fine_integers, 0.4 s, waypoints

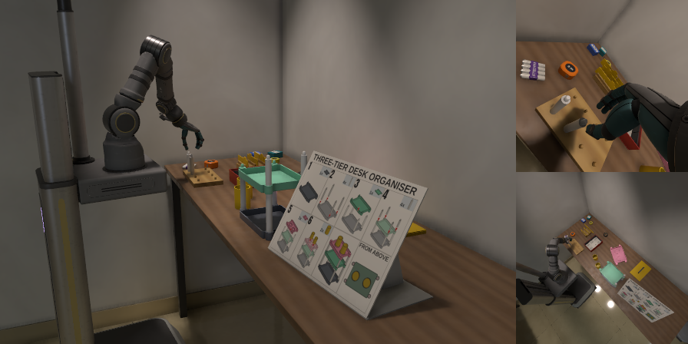R 390 275 137, 0 0 -100, 100 8 0, 33, tips 13 16 104, 18 62 106, 4 62 105. Base. Camera -263 -1694 580, 42 87 -26, 90 -44 -2
38986,27463,13657,-21265,-23090,33,3280,1330,1647,10438,1755,6187,10553,352,6188,10536,0,0,0

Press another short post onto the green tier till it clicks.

38754,27740,13110,-21164,-23199,45,3292,1317,1591,10435,1774,6208,10567,356,6194,10532,-3,2,0
